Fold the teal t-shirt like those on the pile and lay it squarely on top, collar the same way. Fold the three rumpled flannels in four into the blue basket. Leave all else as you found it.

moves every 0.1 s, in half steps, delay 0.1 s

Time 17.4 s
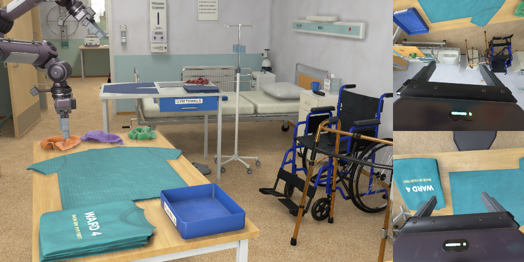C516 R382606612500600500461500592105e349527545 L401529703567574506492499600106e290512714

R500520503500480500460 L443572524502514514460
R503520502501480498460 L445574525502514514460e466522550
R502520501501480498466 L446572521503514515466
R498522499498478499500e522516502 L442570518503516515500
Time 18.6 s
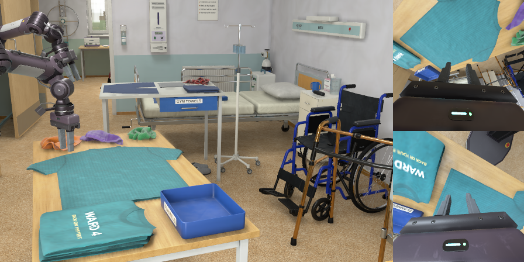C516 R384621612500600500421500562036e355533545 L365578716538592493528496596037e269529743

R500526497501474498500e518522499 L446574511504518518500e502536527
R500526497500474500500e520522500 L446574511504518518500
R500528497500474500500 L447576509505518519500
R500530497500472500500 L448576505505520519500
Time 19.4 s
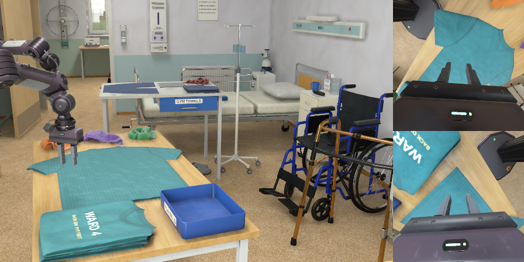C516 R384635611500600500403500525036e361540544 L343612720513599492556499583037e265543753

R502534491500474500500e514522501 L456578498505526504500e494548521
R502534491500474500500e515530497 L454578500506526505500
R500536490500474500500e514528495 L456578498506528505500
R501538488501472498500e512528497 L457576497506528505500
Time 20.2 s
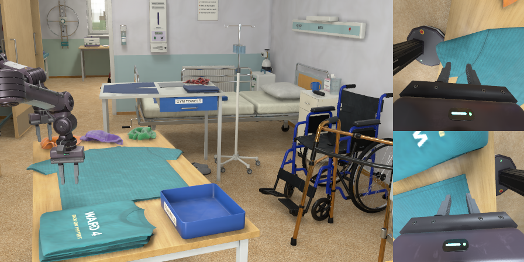C516 R385652607500600500402500482036e367553541 L325647719503600497586499551037e262562760

R501534486501474498500e507522495 L471558492505526504500e513524503
R500524490501482498500e505518497 L479540494503518502500e512518501
R498512493500490500500e504512501 L490518497502510501500e509510502
L496504499
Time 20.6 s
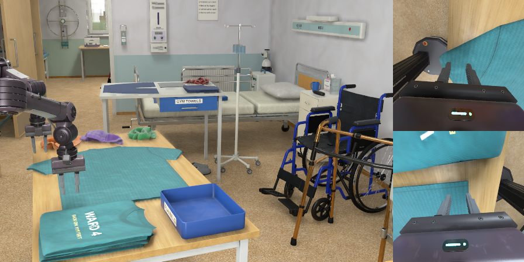C516 R386659604500600500406500466036e367558539 L319659718500600500594501535037e264568761

hold
hold
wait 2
L500498497
R496498499 L501498496
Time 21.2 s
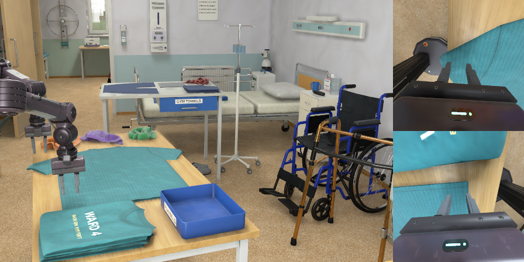C516 R386659604500600500406500465036e368559539 L319659718500600500594500535037e264569761

hold
L498498499
R498498499
hold
R498508499 L498508499
R498522499e509524502 L497522498e510510500
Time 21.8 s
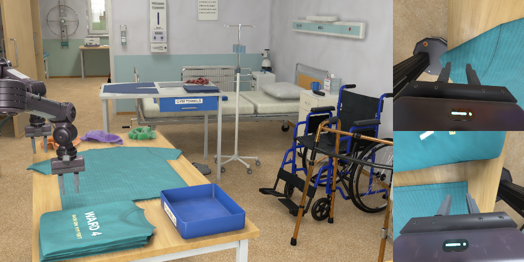C516 R385659604500600500406500465036e367559539 L319659718500600500594500535037e264569761

R498534496e510532503 L495534496e512516501
R498538496e510528503 L498536496e512514501
R500536497e509530505 L497536498e514516501
R498536499e509530505 L495536496e512520501
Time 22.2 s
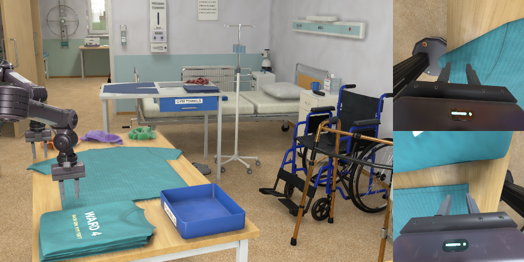C516 R386665604500600500406500465036e369564539 L319666717500600500594501535037e266571761

R498528499 L495528496e506516502
hold
hold
hold
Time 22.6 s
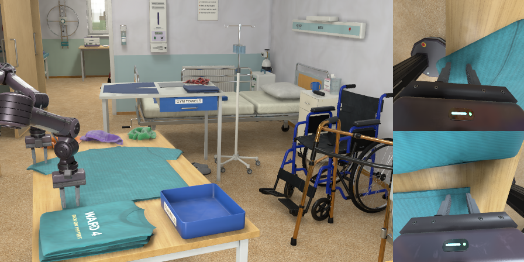C516 R386671604500600500406500465036e370568540 L319672717500600500594500535037e267575762

hold
R498502499 L498502499
R498504499 L498504499
R498504499 L498504499
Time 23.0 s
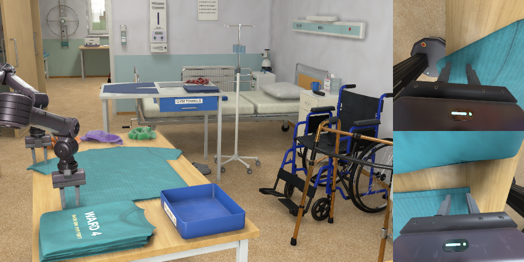C516 R386671604500600500406500465036e370568540 L319672717500600500594500535037e268575762

R498504499 L498504499
R498504499
Re502510501 L498502499
R498502499 L498502499
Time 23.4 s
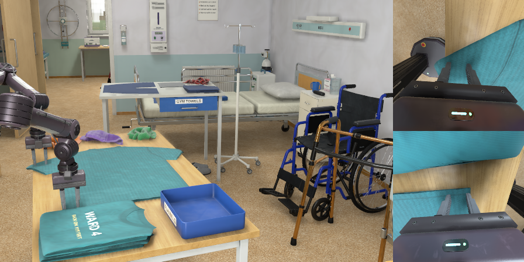C516 R386673604500600500406500465036e370569540 L319673717500600500594500535037e268575762

R498500499
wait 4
R498500499 L498500499
R498502499 L498502499
R498504499 L498504499
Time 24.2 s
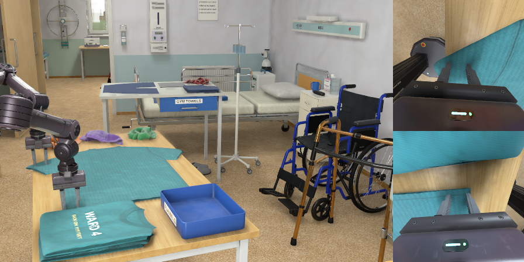C516 R386673604500600500406500465036e370570540 L319673717500600500594500535037e268575762

hold
hold
R500502500500500500490 L500504500500500500490
R502502501500500500490 L502504501500500500490
R504502501500500500490 L504504501500500500490
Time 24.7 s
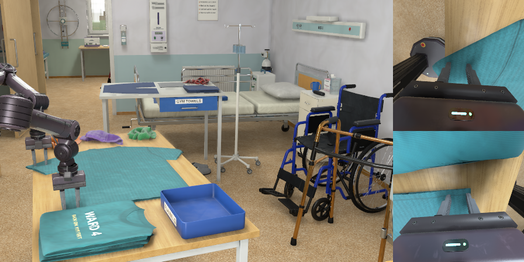C516 R386673604500600500406500465036e370570540 L319673717500600500594500535037e268575762

R504502501 L506504502
R506502502 L505504504500500500490
R502502501500500500490 L505502504500500500490
R502502501500500500490 L503502502500498500490
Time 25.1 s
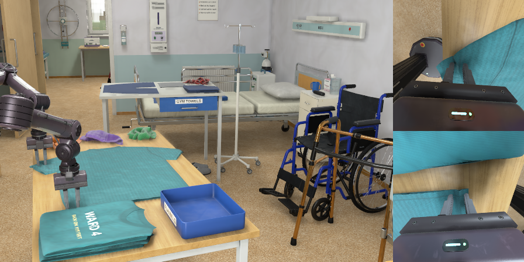C516 R387673604500600500406501465019e371570540 L320673717500600500594500535017e269575762

R502502501499500502492 L503504502500498500492
R504502501500500500492 L502502501500500500495
R503502500 L503502502
R501502498500500500495
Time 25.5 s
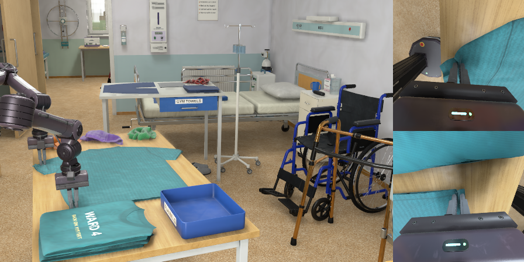C516 R388673605500600500406500465007e371570541 L321673718500600499594500535005e270575762

hold
R500502500
L500502500502500501490
hold
